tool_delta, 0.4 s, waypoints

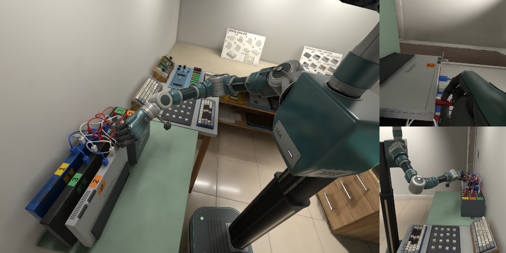R -180 492 407, -82 50 -27, 16 -25 -95, 0, tips 12 36 106, 19 55 108, 7 45 63, -10 43 56, -22 42 51. Base. Camera 716, 11 68 73, 99 -16 0

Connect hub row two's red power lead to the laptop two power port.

R508499503500500499500t508523484i505477483m500500500r500500500l501499501 B500500500
